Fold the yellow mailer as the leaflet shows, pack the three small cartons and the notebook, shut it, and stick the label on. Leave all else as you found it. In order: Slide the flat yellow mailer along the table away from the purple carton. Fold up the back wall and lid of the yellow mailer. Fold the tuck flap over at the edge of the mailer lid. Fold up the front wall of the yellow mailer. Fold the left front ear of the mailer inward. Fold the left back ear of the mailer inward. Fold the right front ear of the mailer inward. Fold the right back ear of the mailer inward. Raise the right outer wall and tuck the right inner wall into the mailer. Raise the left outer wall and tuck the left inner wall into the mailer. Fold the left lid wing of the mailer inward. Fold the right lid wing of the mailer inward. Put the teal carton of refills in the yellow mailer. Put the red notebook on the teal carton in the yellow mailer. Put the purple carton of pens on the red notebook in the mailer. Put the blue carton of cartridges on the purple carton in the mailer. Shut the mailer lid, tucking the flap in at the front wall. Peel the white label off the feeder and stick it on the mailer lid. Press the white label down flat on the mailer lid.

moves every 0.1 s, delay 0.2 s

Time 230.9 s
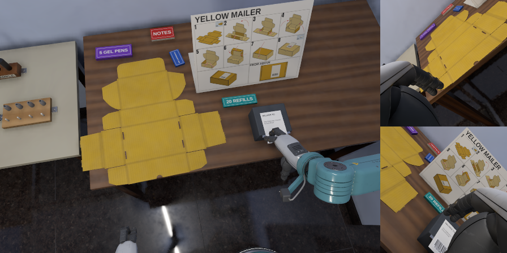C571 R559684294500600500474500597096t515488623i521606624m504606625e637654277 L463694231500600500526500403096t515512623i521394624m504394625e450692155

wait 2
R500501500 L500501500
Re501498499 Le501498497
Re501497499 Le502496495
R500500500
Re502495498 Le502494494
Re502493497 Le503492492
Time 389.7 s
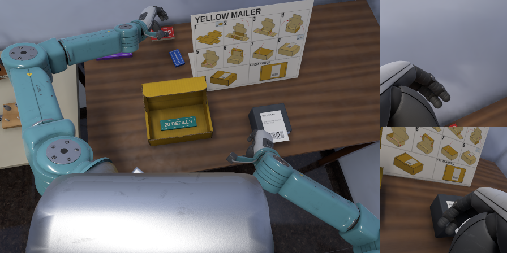C571 R543697303478598504548507587049t515515625i521579625m504578625e600654235 L476697418551582528512525404046t515483625i521423626m504422625e402640337

hold
R500504500e497513498 L500504500e499508499
R500510500e494530495 L500511500e498520497
R500519500e492543495 L501520500e498531496
R500524501e491548495 L501525500e499536497
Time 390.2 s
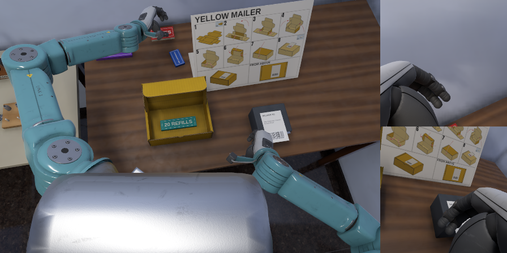C571 R542698303478598504548507587049t515515625i521579625m504578625e600655235 L476698418550582528512525404046t515483625i521423626m504422625e402641337

R500529500e490550494 L500529500e500538497
R500526500500500500500e492544496 L500526501500500500500e499534497
R500522500e494538499 L500522500e499530499
R500522500e494537500 L500522500e499529499
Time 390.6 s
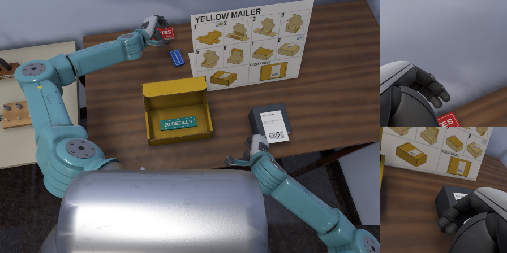C571 R543709303478598504548507587049t515515625i521579625m504578625e596675232 L476709418550582527512525404046t515483625i521423626m504422625e401655336

R500523500e493538499 L500523500e499530499
R500522500e493537500 L500522500e499528499
R500521500e492536500 L500521500e499528499
R500521500e491537500 L500520500e499529498
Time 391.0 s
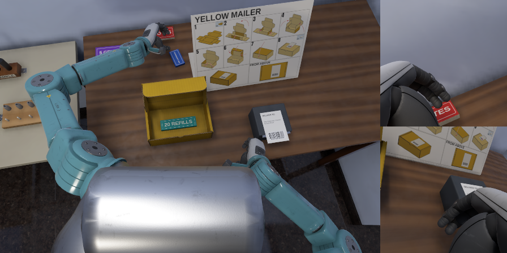C571 R543718303478597504548507587049t515515625i521579625m504578625e593691232 L476719418550582527512525404046t515483625i521423626m504422625e401668335

R500520500e489538500 L500520500e499530498
R500516500e488538502 L500515500e498528498
R499509500e486532502 L500508500e498524497
Re488518500 Le500515496
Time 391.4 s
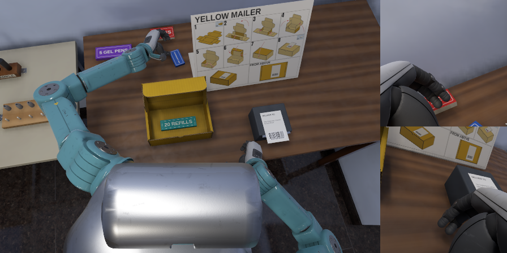C571 R543727303478597504548507587049t515515625i521579625m504578625e590706232 L476727418550582527512525404046t515483625i521423626m504422625e400680335

hold
R500500499
L500502500
hold
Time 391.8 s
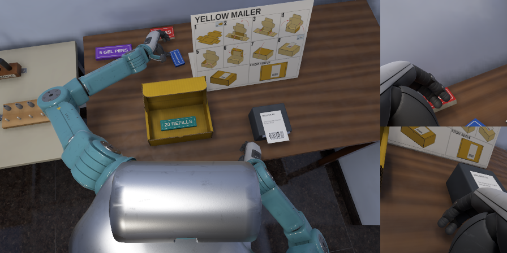C571 R542728303478597504548507587049t515515625i521579625m504578625e585715232 L476728418550582527512525404046t515483625i521423626m504422625e400687333

hold
Lt500503500i499497500m500504499
Lt500511501i498488501m500519490
Lt500521500i496478500m501528474
Lt500524498i495477498m502528459
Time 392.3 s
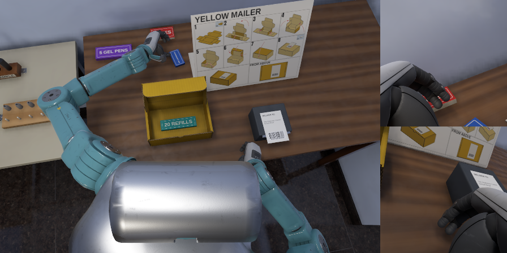C571 R542728303478598504548507587049t515515625i521579625m504578625e585715232 L476728418550582527512525404047t515485625i521421626m504425624e400687333

Lt500518497i496485497m503514463
Lm501503481
Lm500502493
Lm500501496
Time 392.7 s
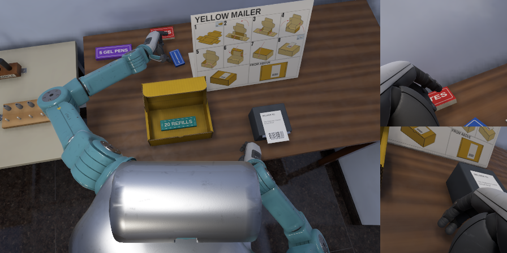C571 R542728303478598504548507587049t515515625i521579625m504578625e586715232 L476728418550582527512525404069t515510623i516395624m506456580e400687333

hold
L497497504499499501500t500489502i500505502
L492491514495498502500i500510502
L486484525492497504500t500491501i500511501
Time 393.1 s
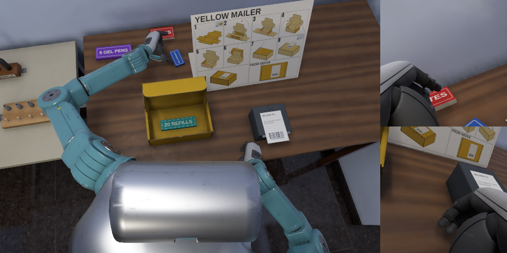C571 R542728303478598504548507587049t515515625i521579625m504578625e586715232 L476728418550582527512525404071t515511623i515395624m506457575e400687333

L482479533489496506500t500495500i500505500
L481479534488496506500t500496500i500503500
L484482529490497505500i500502500
L490488519493498504500t500493501i500507501m500500498
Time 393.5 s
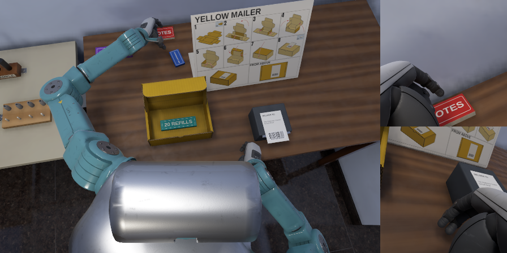C571 R542728303478598504548507587049t515515625i521579625m504578625e586715232 L470721429544588519515514402053t515500624i515406626m506456574e404682339

L495493509t500501500i500499500m499500500
L499498502499500501500t500496500i500502500m500500499
Lt500502499i500498499m500500501
Lt500499500i500501500
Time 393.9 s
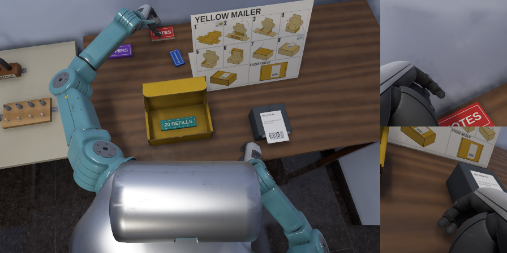C571 R543728303478598504548507587049t515515625i521579625m504578625e585715232 L466717435539591512517506402048t515496625i515409626m506457574e410679344

L500502501t500503500i500499500
L502512505
L505524510
L507534513500501500500
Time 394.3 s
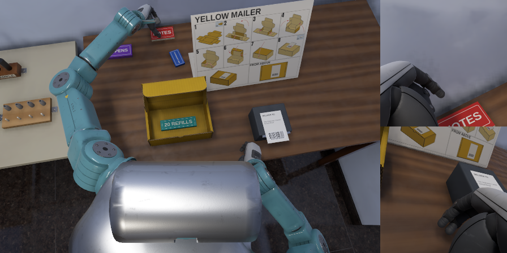C571 R542728303478598504548507587049t515515625i521579625m504578625e585715232 L466718435539591512517506402049t515497625i515409626m506456574e411679344

L507536514
L506533511
L504526507
L501515503
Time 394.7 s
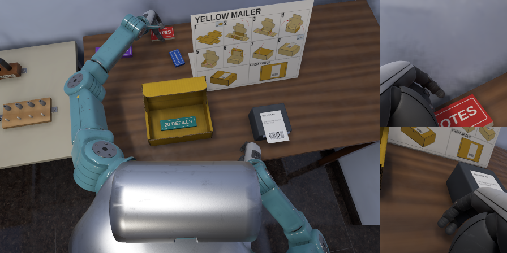C571 R542728303478598504548507587049t515515625i521579625m504578625e586715232 L469731440540591511516505401050t515498625i515409626m506456574e419685346

hold
L500502500
hold
L500502500t499499500
Lt499496500i500503500
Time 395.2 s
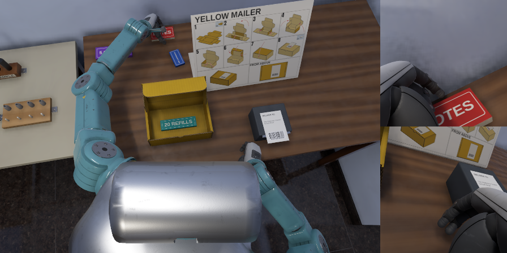C571 R542728303478598504548507587049t515515625i521579625m504578625e585715232 L470736442540591512516505401051t516499625i515409626m506456574e423687346

hold
Lt499495500i500503500
Lt499495500i500503500
Lt499495500i500503500
Lt499495500i500503500
Lt499495500i500503500
Lt499495500i500503500
Lt499495500i500504500
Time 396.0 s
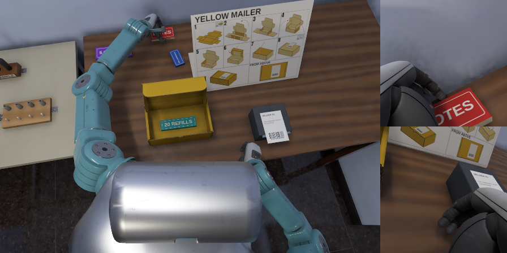C571 R542728303478598504548507587049t515515625i521579625m504578625e586715232 L470736442540591511516505401045t516495624i516414626m506456574e423687347

Lt499495500i500504500
Lt498495500i499504500
Lt498495500i499505500
Li500505500
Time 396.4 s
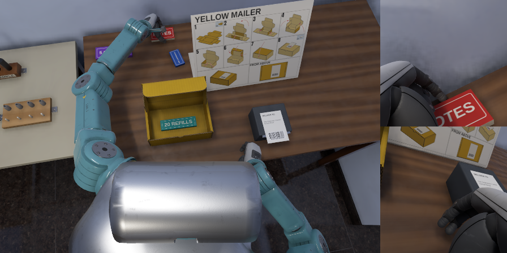C571 R542728303478598504548507587049t515515625i521579625m504578625e586715232 L470736442540591511516505401040t517493624i516419626m506456574e423687347

Lt499498500i501502499
Lt499493500i501506499m500500499
Lt499488500i501510499m500500497
Lt499486499i501511499
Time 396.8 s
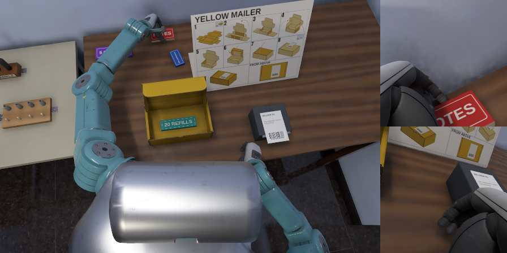C571 R542728303478598504548507587049t515515625i521579625m504578625e586715232 L470736442540591512516505401038t517492624i515421625m506456574e423687346

Lt499485499i501511499m500500497
Li501512498m500500497
Lm500500497
Lm500500497
hold
Lm500500497
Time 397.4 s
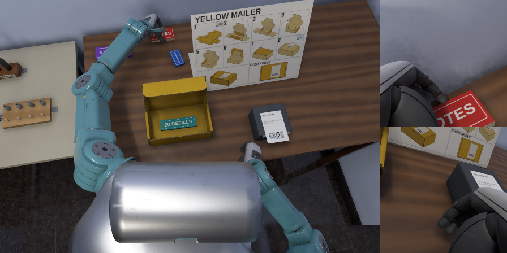C571 R542728303478598504548507587049t515515625i521579625m504578625e585715232 L470736442540591511516505401036t517490625i515423625m506456569e423687346

hold
Lm500500497
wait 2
R513498497500498503500 L500491499m500499499
R528497493499496507500 L499481498
R542495490499493511500 L497472494
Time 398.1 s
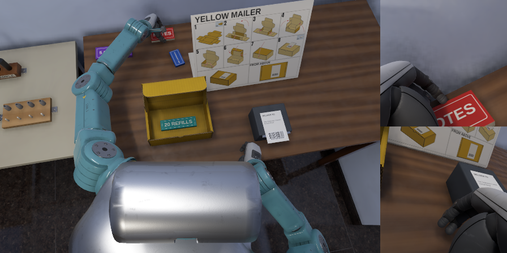C571 R543728303478597504548507588049t515515625i521579625m504578625e587714230 L470736442540591511516505401036t516490625i515423625m506456564e423687346

R548494490501492514500 L495471489
R549492492502492513500 L495477486499500500500t502486499
R546491493503492511500 L498483484498500500500
R537491493501493506500 L502490479495500501500
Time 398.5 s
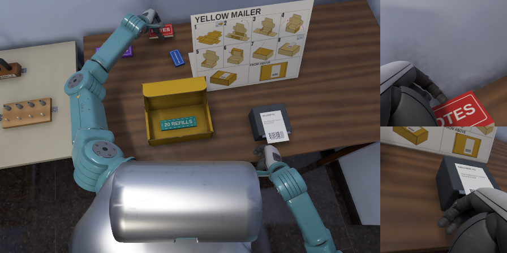C571 R557726299464593502539513591049t515515625i521579625m504578625e596709217 L469727439539591512516506402036t515490624i515423625m506455563e418684346

R526492492500494502500 L506495474492501501500e488491498
R514494494 L511498465489501501500
L515498458486501501500
L518498454486501501500
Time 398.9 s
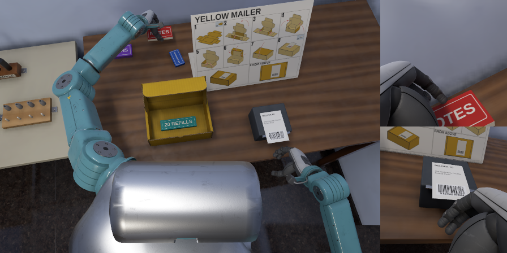C571 R572722296455589500528514595049t515515625i521579625m504578625e604700206 L469722431538592506516500401036t516490624i515422625m506455563e411681344

L518498454486501501500
L517499453487500501500
L516500454489500501500
L513501461492501500500
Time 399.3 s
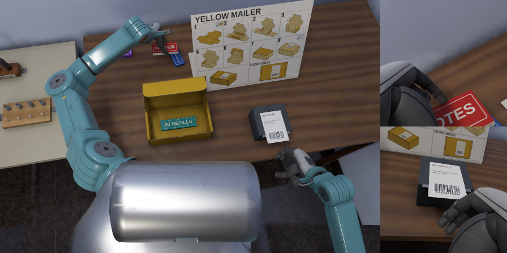C571 R574721295455589499527514595049t515515625i521579625m504578625e604700205 L476721412537592488515482403036t516490624i515422625m506455563e408679343

L509502471494501500500
L504501485
hold
L500500499
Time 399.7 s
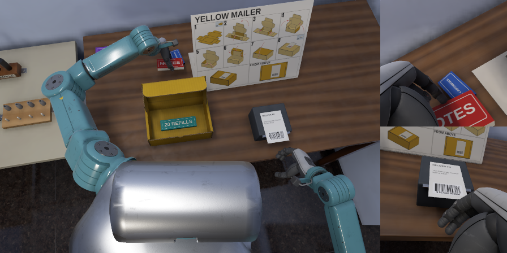C571 R574721295455589499527514595049t515515625i521579625m504578625e604700205 L481722395536591478515471406036t516490624i515422625m506455563e406679342

hold
hold
R500498500 L500498500
R500493500e500492501 L500492500e501496498
R500485500500500499500e498483500 L500483500e502492496
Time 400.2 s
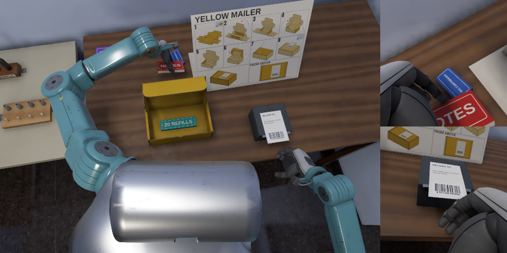C571 R574721295455590499527514595049t515515625i521579625m504578625e604700205 L481722393535591477515470406036t516490624i515422625m506455563e406679342

R500477499e497477499 L499476500e504488495
R500473499e497475500 L500473500500500499500e505487495
R500473500e498475501 L500473500e505485496
R500476501e497477500 L500476500e504485496
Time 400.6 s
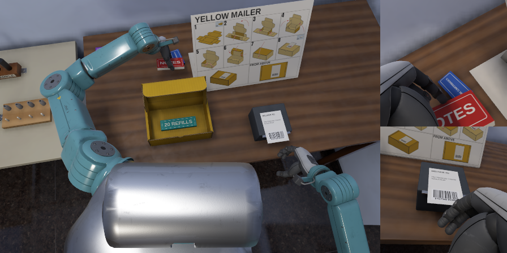C571 R574715295456590499527514595049t515515625i521579625m504578625e604694205 L481715393536590477515470406036t516490624i515422625m506455563e407676341

R500479500e496478499 L500479500e505485496
R500479500e496478498 L500479500e505484496
R500479500e497477499 L500479500e505484496
R499479500e497478499 L501480500e505484497
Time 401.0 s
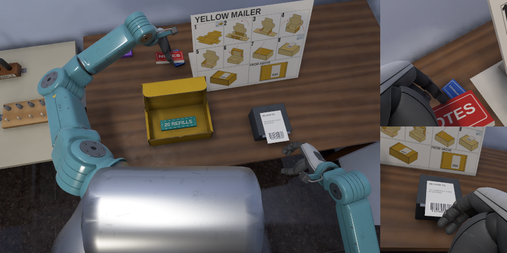C571 R574704295456590499527514595049t515515625i521579625m504578625e602681205 L481704393536590477515470406036t516490624i515422625m506455563e409668338

R500479500e497479499 L501480500e506485497
R500481500e496479499 L500480500e506486496
R500485500e495480498 L500485500500500501500e506488495
Re496487498 L500493500e506494496
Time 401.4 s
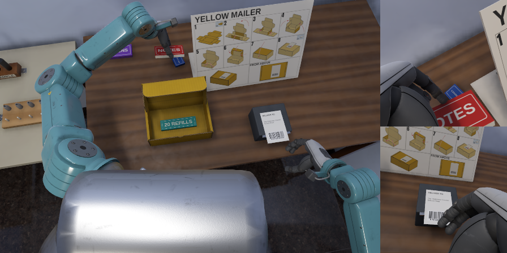C571 R574696295456590499527514595049t515515625i521579625m504578625e601675205 L481696393536590476515470406036t516490624i515422625m506455563e410663337

Le504500497
R500501501499500501500
hold
R500498500500500500500
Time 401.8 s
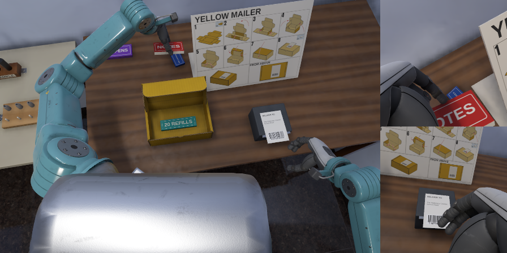C571 R574692295456590499527514595049t515515625i521579625m504578625e600669204 L481692393536590476515470406036t516490624i515422625m506455563e413660335

Lt502486499i500512499
B500500502
B497503512
R500500500 B493507529
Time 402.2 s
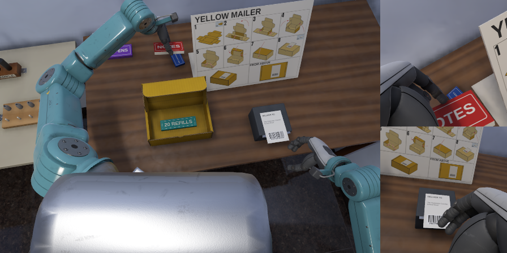C571 R574692295456590498527515595049t515515625i521579625m504578625e600669204 L481692393536590476515470406036t517490624i515422625m506455563e413660335

B488512546
B485514557
Lt499488499i502513498 B485515560
B486514555
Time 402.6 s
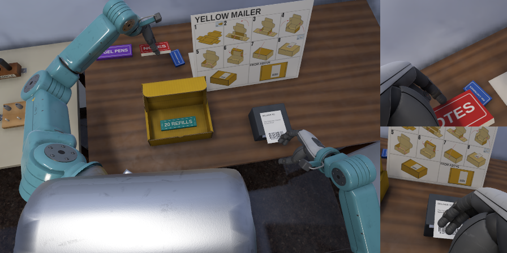C571 R565692301456590495519515597049t515515625i521579625m504578625e598669213 L464692392537591479523470407036t518489625i514422626m506455563e401660329

B489511544
B494506527
Lt499489498i501510498
Lt499491499i501508499
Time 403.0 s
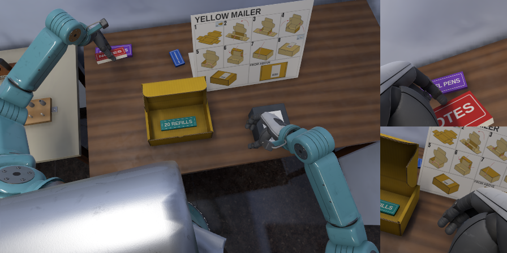C571 R542692312458590488503515599049t515515625i521579625m504578625e590669230 L428692385541590486537470412026t517483624i515429625m506455563e377660313

Lt498501501i499497502m500501511 B500500500
Lt499500501i499497502
Lt499499501i499499501
Lt500496500i500504500
